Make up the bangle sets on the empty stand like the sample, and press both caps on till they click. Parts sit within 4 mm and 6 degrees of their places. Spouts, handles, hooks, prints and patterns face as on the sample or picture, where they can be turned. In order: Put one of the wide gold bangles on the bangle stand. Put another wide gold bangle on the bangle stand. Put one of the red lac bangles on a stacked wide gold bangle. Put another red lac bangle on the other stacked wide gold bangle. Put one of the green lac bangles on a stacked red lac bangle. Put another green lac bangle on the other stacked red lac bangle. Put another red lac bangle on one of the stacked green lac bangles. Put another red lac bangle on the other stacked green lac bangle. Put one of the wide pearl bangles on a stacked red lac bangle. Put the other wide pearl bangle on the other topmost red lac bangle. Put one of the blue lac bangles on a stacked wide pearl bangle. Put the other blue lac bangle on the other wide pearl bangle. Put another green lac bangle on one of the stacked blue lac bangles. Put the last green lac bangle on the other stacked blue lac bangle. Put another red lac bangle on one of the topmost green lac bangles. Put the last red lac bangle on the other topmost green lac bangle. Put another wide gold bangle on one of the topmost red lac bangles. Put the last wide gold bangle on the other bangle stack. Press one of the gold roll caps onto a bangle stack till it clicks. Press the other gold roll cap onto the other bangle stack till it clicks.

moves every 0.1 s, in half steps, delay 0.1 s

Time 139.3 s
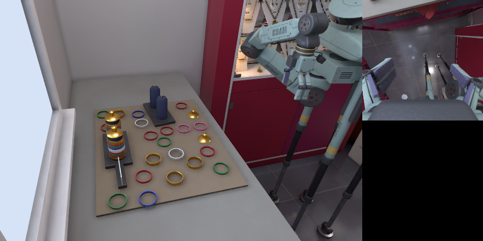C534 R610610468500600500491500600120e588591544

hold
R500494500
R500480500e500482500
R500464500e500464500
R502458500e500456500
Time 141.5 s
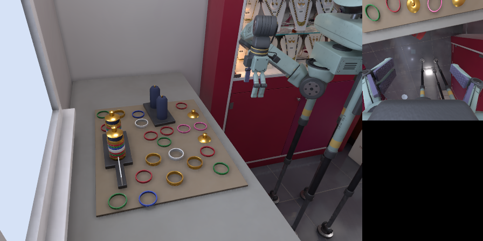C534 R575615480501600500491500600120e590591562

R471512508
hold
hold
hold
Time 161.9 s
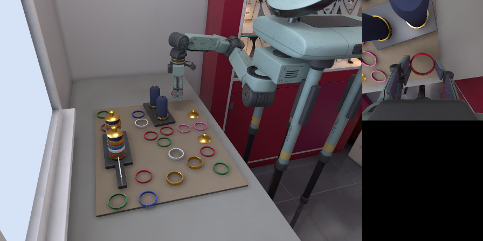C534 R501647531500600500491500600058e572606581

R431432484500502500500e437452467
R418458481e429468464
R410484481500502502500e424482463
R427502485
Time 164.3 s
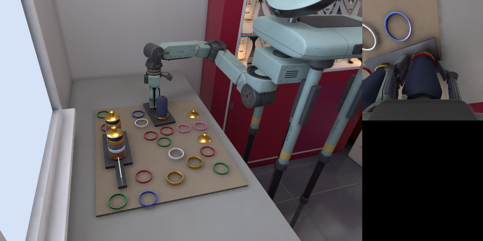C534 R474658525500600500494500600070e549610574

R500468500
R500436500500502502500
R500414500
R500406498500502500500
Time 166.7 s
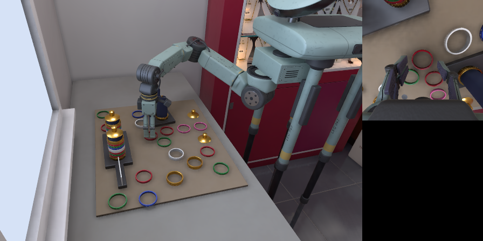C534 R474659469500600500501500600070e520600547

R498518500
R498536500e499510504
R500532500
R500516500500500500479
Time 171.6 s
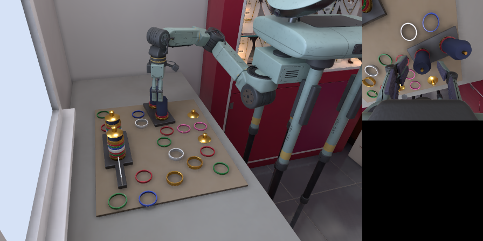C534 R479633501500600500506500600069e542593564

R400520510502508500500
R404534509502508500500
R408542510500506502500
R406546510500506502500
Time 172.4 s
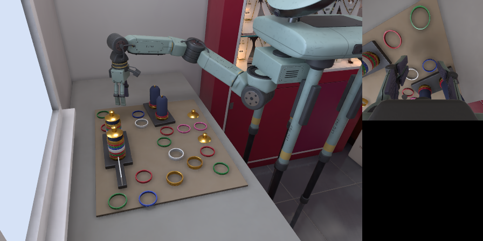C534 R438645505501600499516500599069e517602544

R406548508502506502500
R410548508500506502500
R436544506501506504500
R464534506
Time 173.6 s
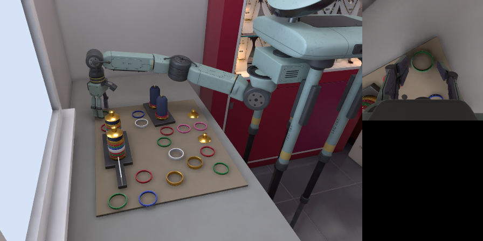C534 R414663507500600500523500597069e503613521

R500506500
R500504500
hold
R500502500
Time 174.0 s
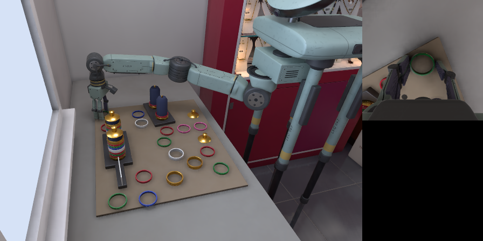C534 R414665507500600500523500597062e503615521

hold
hold
hold
hold
R504474501
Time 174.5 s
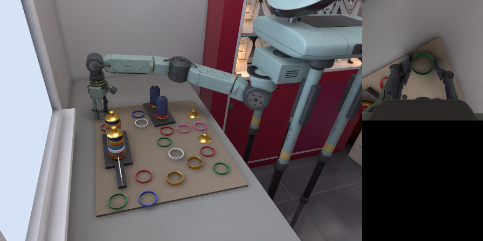C534 R414666507500600500523500597058e503615521

R515444505
R539430512500504500500
R565438518500508500500
R578444522498510498500
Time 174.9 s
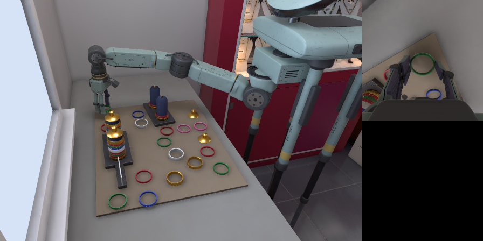C534 R418656509500600501524499597058e506609527

R583444525498510498500
R583446523500510498500e560458567
R582446521499510496500
R583444523497510497500
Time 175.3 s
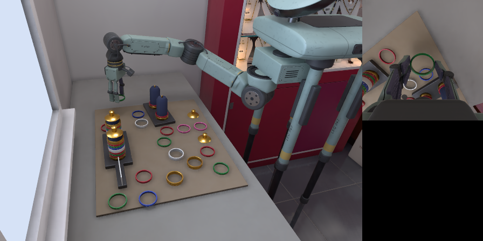C534 R435644514499600501531500595058e519601546

R583446523498510498500
R587452524500512498500
R590462525500512498500
R592478527500510498500
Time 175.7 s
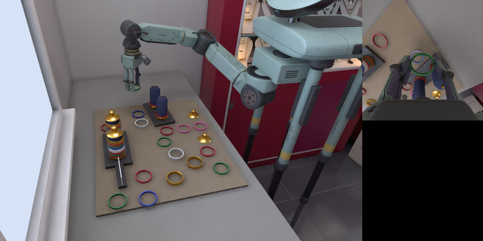C534 R454633519499600500539500592058e533593557

R590494525500508498500
R569506518499508496500
R543512511
R520510506
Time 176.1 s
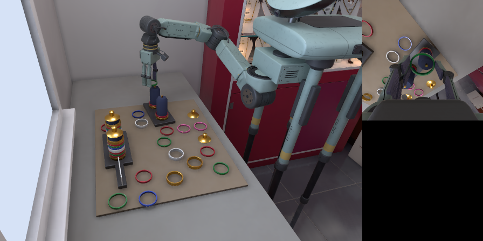C534 R472630524499600501545500589058e549591567

hold
hold
hold
R500514500
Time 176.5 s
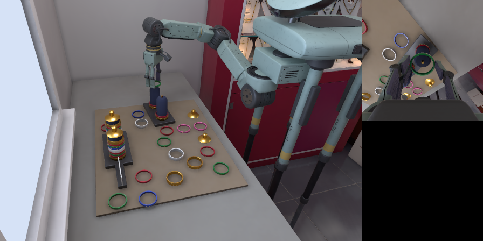C534 R474631525500600500546500589058e550592568

R500528500e506506507
R500538502
R500544502
R500554500
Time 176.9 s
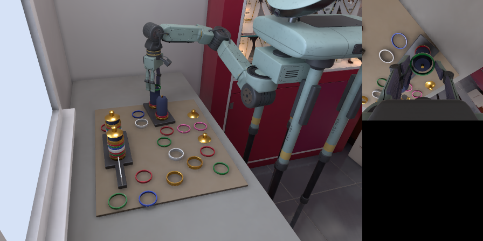C534 R474638525500600500546499589058e551593569

R500562500
R500566500
R500562500
R500544500
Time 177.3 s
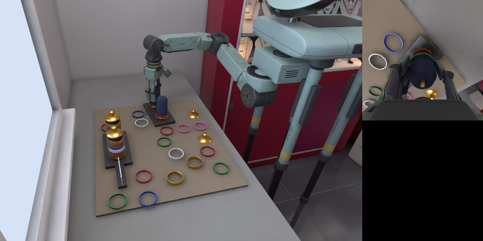C534 R474652525500600500546499589058e551599572

R500522500498502502511
R500506500
R500502500500500500500
hold
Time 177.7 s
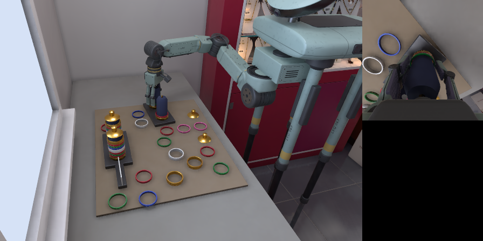C534 R474656525500600500547500589064e551602573

hold
hold
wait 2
R500466500500502500500
R500430500500506500500
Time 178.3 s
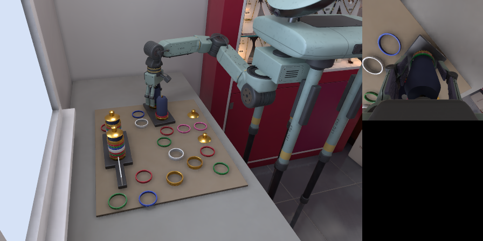C534 R474656525500600500546500589069e551602573

R500404500500506500500
R501396496500506500500
R505406474500506500500e489464478
R511424448500506500500e476478476
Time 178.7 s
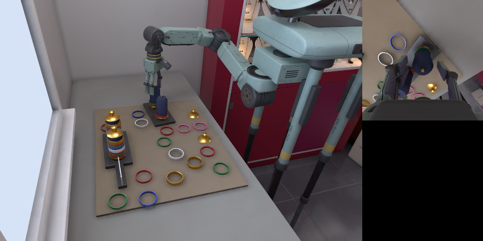C534 R474638525499600500550500587069e551594570

R517460418500506498500e470484474
R521488399500506498500
R523500391500506500500
R523502389500506500500
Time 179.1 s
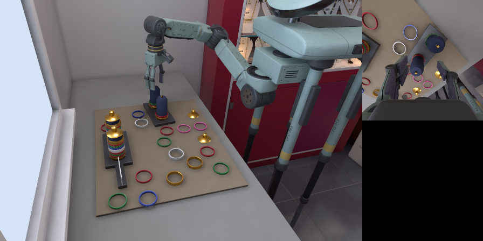C534 R477627512500600500553500585069e545589564

R521502391500506500500e445502463
R521506391e442506459
R522526397498504498500e448506458
R521548407498506498500e443530463
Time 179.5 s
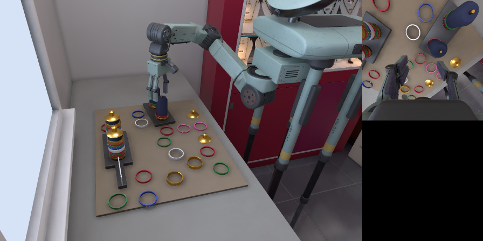C534 R483628484499600501557500582069e535588555

R516572423498506500500e445544473
R511590438500506500500
R510596444500506500500
R511594448498506500500
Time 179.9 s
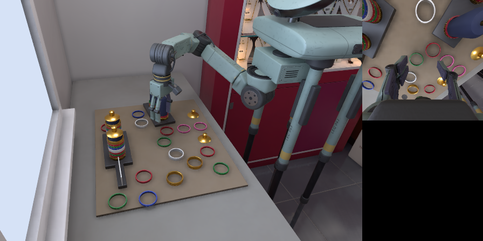C534 R486640469500600501560500580069e524594548

R506574464498504500500
R504546481498502500500
R503520493498502500500
hold
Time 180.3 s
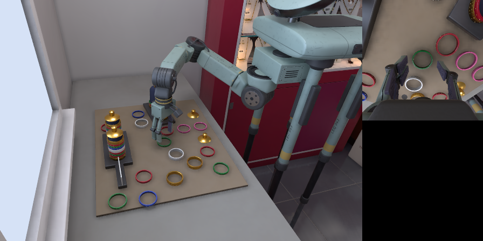C534 R488657459500600501563499577069e518599544

hold
R498500500
R500504500
R500522500
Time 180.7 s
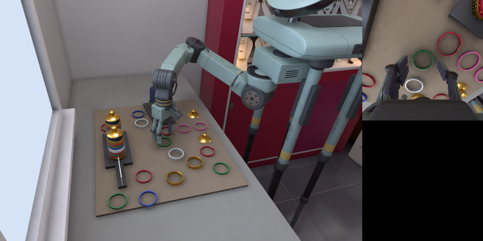C534 R488659459500600500564500577069e518600544

R500536502
R500530500
R500516500500500500479
R500508500
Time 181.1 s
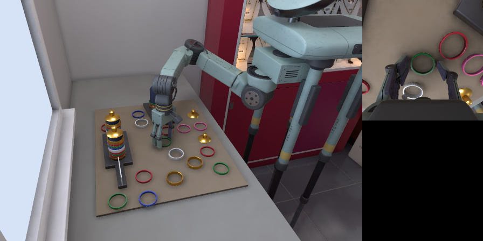C534 R488665459500600500564500577069e517602545

R500506500
hold
hold
hold
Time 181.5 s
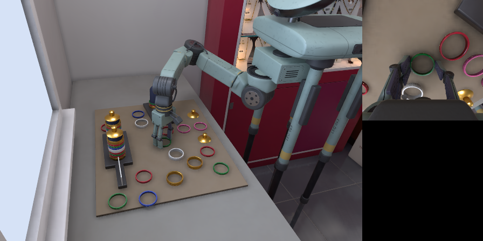C534 R489666459500600500564500577058e517603545

hold
R499468506
R499434515
R498416535
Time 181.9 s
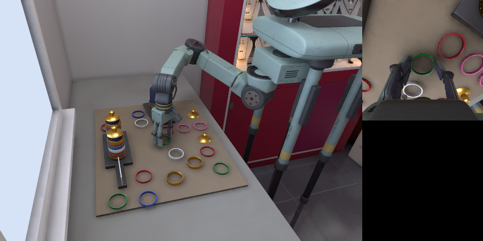C534 R488661460500600500564500577058e518602545

R495412554500502500500
R494410565
R493410569502502500500
R492422575502502500500
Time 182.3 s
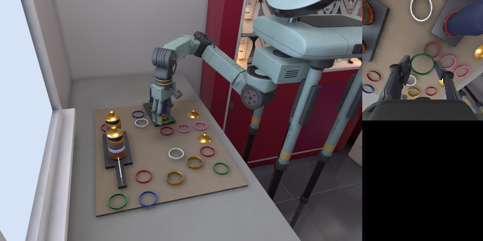C534 R487642472499600499565501576058e526595551

R491434588
R491462598502502498500
R490486603
R491506580500502500500
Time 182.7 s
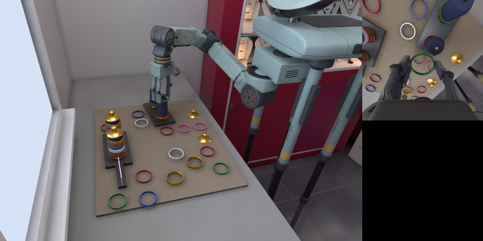C534 R485630491500600499566500575058e536593560

R495512550
R498510521
R499504506
R498502500502500500500
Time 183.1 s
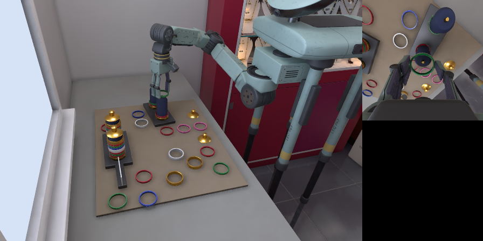C534 R484631501500600499566501575058e542597566

Re503490497
hold
hold
R500514502
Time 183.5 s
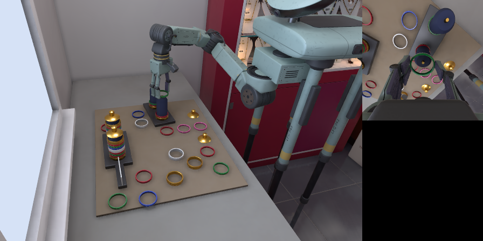C534 R484632501500600500566500575058e542596565

R500530502
R500538500
R500542500
R500554500
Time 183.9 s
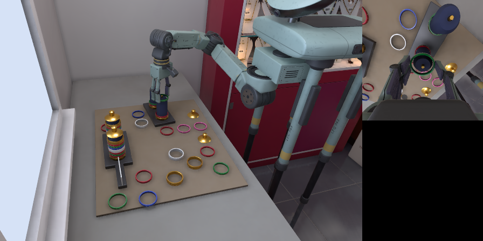C534 R484638501500600500566500575058e542598566

R500564500
R500566500
R500560500
R500542500
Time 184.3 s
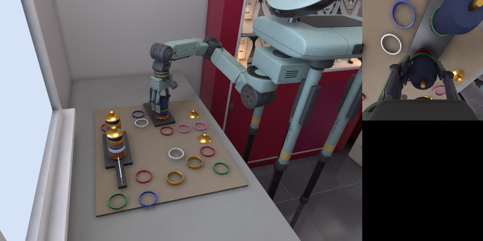C534 R484652501500600500566500575058e542605569

R500524500500500500511
R500508500
hold
R500500500
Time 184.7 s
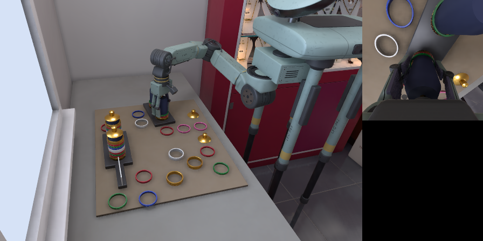C534 R484656501500600500566500575058e542608569

hold
hold
hold
hold
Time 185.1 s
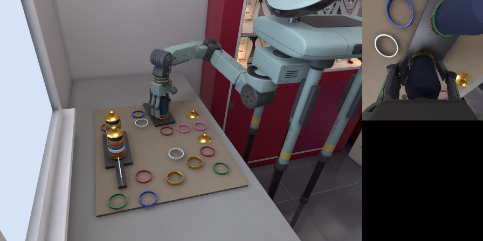C534 R484656501500600500566500575066e542608570

hold
hold
R500468500500498500500
R500434500500496500500
R502408500500494500500
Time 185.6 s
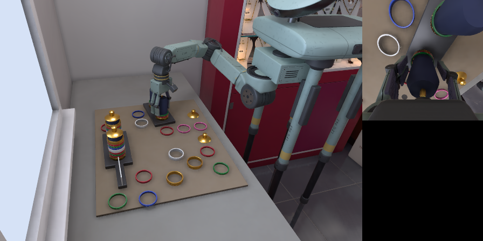C534 R484652501500600500565500576069e542607569

R501400496500494500500
R508412472500494500500
R515432446500494500500
R522474422500494500500
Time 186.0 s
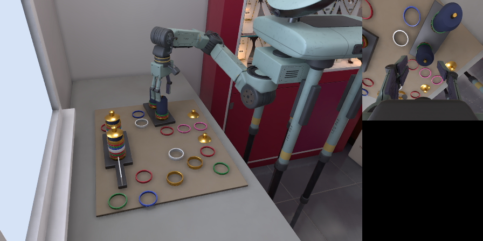C534 R485634499500600500562500578069e541597565

R525512410500494500500
R520558430500494500500e469506478
R511590457500494500500e476526495
R505604478e482540504
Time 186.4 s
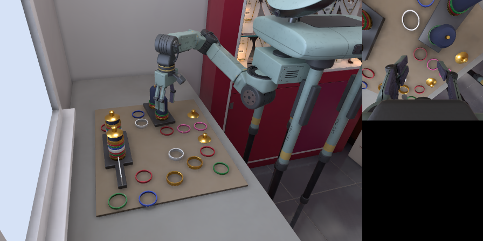C534 R490638481500600501558500581069e534594558

R505604485498496500500e485544507
R502578489498494500500
R501548496
R500522500
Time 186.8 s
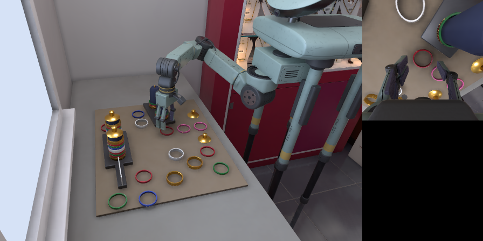C534 R490657478500600500556500583069e530602559

R500508500
hold
hold
R500518500
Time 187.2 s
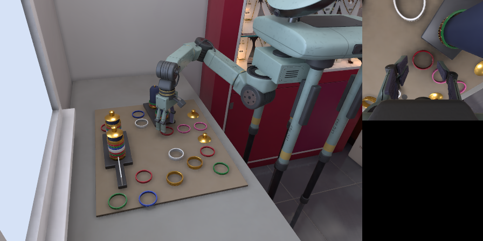C534 R491659478500600500555500583069e530604560

R502536502
R502532502
R500518500500500500479
R500508500
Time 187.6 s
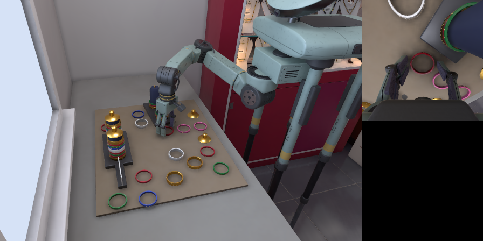C534 R491665478500600500556500583069e530606560

R500506500
hold
hold
hold
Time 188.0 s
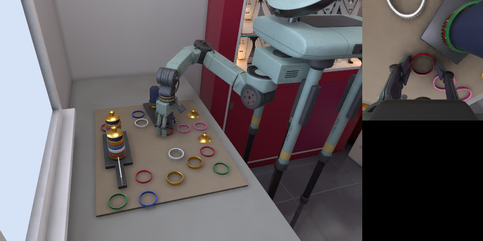C534 R491666478500600500555500583058e529607560

hold
R500470500
R500436502
R499414504500498500500
